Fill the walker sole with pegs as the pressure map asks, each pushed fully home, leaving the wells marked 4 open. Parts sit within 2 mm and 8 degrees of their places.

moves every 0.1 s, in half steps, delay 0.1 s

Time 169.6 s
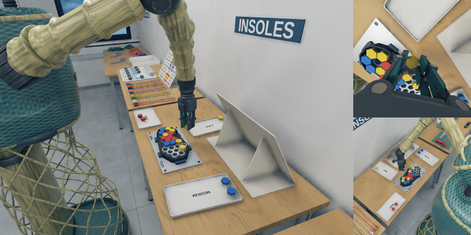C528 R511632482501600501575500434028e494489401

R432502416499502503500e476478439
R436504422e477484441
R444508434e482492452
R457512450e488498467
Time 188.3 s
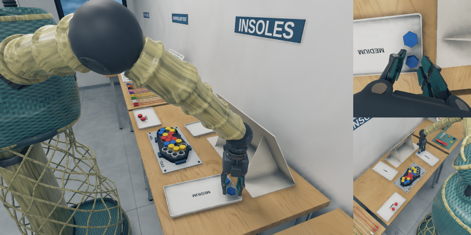C528 R550648392500600500599500486040e475510343

hold
hold
R498500501498500501478
hold
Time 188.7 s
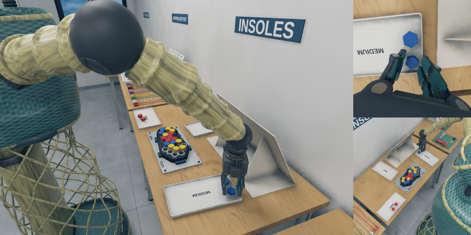C528 R550649392500600500599500485040e475510344

R498498501500500500500
hold
hold
hold
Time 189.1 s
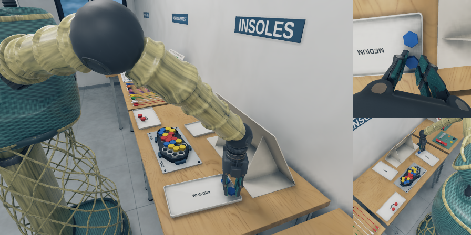C528 R550649392500600500599500486029e475510344

R501500502
hold
hold
R498498501
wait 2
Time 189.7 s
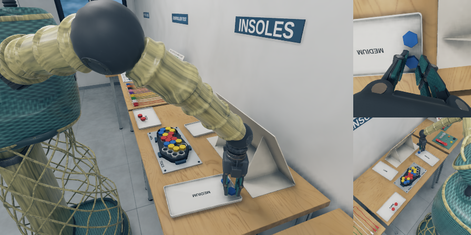C528 R550649392500600500599500486028e476510344

R498486501
R498468504
R490444514e480474484
R480428528e476468482
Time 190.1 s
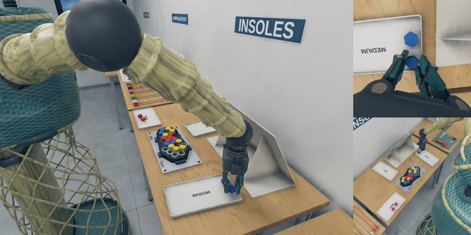C528 R549644393500600500599500485028e474508343

R458438552e481460493
R441458573e494460509
R433478583498508501500e506464523
R430490585500516500500e512466533
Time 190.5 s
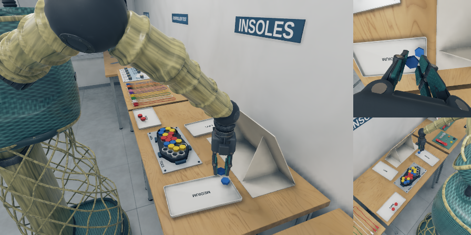C528 R539633405501600500599499485028e470500341

R430498585500526500500e518468541
R430498585501534502500e522468548
R430498585501536502500e525466555
R430500585500536500500e526472557
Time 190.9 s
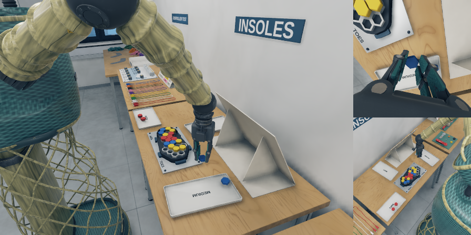C528 R524632424500600500593500464028e474492351

R431502584500536500500e528476563
R433504580500536500500e528476568
R443506569500530500500e526484564
R457508555501522502500
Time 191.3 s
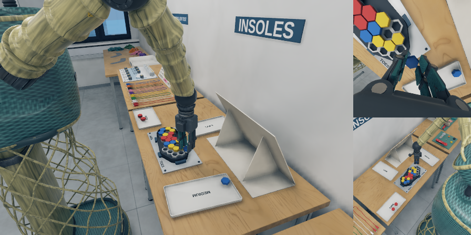C528 R509633442501600499580499440028e480486365

R473512532501514502500
R487516513502508499500
hold
R500502500
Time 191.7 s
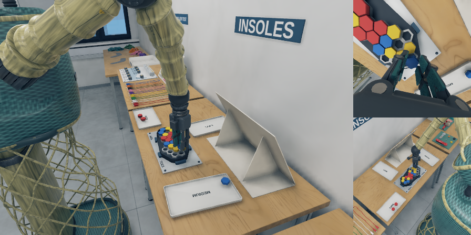C528 R504636448500600500574500433028e484485374

hold
hold
hold
R500508500
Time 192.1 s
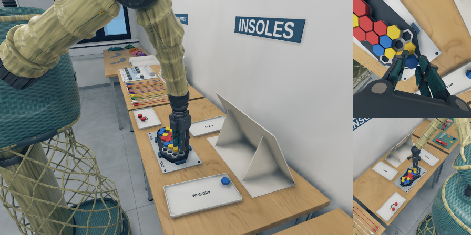C528 R504636448501600500574500433028e484485374

R499516498500498500500
R499518498
R500516500
R499512503
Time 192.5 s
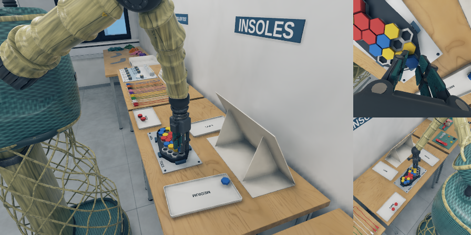C528 R504639447500600500575500433028e486487375

R499508503
R498504501
R500502500500500500510e501508494
R500502500500500500508
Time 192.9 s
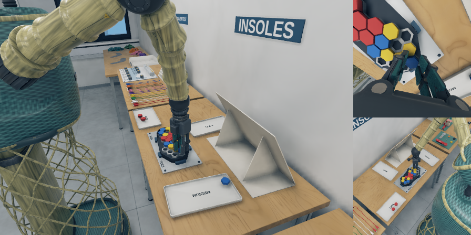C528 R504641447500600500575500433028e486488376

hold
hold
R498498501
R498492501
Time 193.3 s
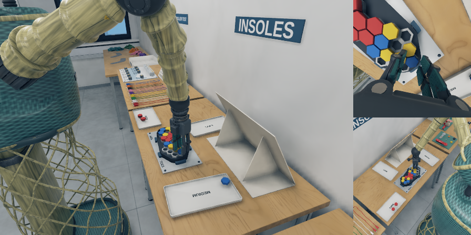C528 R504641447500600500575500433037e487489375

R500488500
hold
R498496501
R498498501498500501476
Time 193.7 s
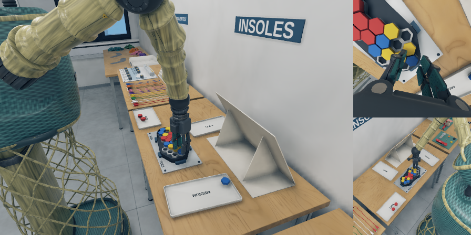C528 R504640447500600500575500433037e486488375

hold
R499500503500500500500
hold
R500500500
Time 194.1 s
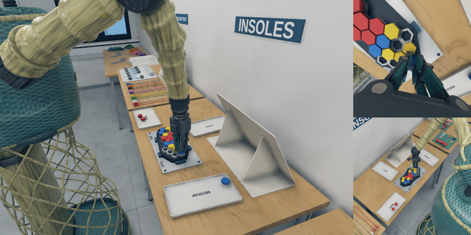C528 R504640448500600500575500433013e486487375

R500506500
R500510500
R500512500
R498510501
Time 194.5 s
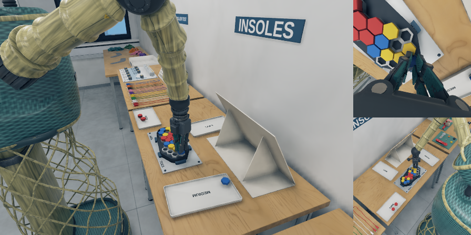C528 R504641447500600500575500433013e487488376

R498506501
hold
hold
R500494500
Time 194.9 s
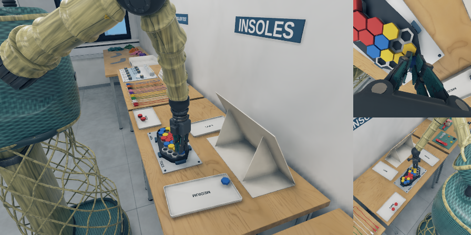C528 R504641448500600500575500433012e487489376

R496482505
R481472529500496500500e498484511
R466470557500490500535e505482533
R455478576500484500500e514484560
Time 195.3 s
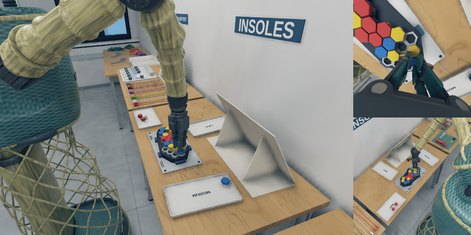C528 R501637452500600500576500435013e486486377

R450488587500480500500e519488579
R447496590500478500500e522494587
R446498589500476500500e520500588
R445500587501476502500e517502587
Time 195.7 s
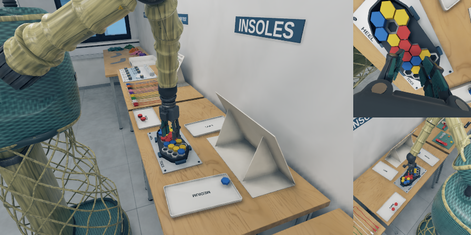C528 R490635470500600500585499448048e490483393

R446498589501478502500e514500587
R447500590500478500500e512504590
R447500590500478500500e509506593
R446500589501478502500e505506590
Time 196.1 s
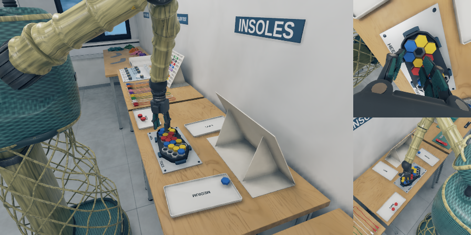C528 R478635490500600499593499463048e493484414

R446500589503478501500e501508591
R446500589502478499500e498510590
R446498589500476500500e496514587
R445498590501476502500
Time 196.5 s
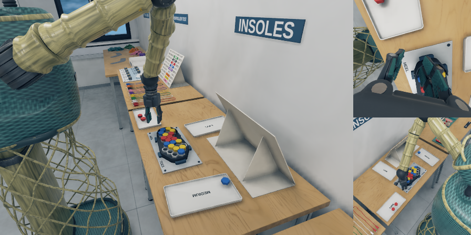C528 R466635510501600499598499480048e493485435

R446500589501478502500
R446500589501478502500e484514585
R446500589502478499500e486520579
R445502587502478499500e483520579
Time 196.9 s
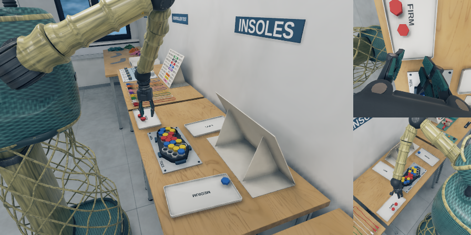C528 R454635529500600499600500497048e491488455

R446504589501478502500e480522581
R448512585501478502500e479528577
R453522577502478499500e478534575
R465534555502480499500
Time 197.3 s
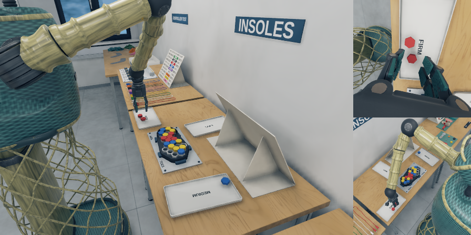C528 R442637548500600499599500514048e486493473

R480538535503486501500
R491534516501492502500
R498522504500496500500
R500510500
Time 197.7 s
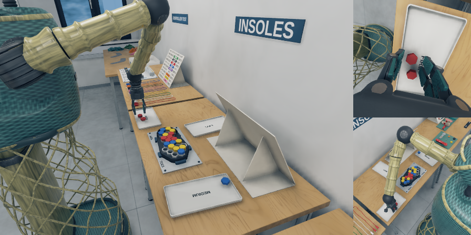C528 R438645555500600499597500524048e483501484

hold
hold
hold
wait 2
R499508498500498500492
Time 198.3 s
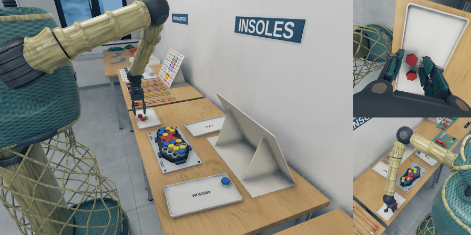C528 R438645555500600500597500524048e483502484

R501514497e504514499
R499516498
R500514500
R500508500
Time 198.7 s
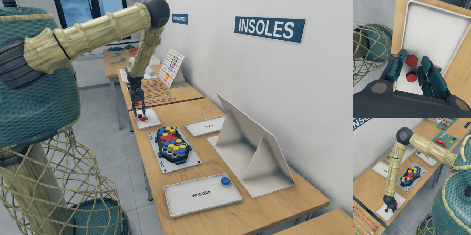C528 R438648555500600500597500525040e484504485

R498504501
hold
R500500500500500500478
hold
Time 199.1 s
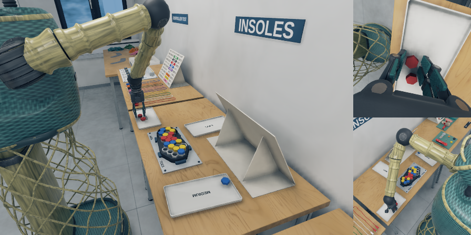C528 R438649555500600500597500525040e483505485

hold
hold
hold
hold
R500488500
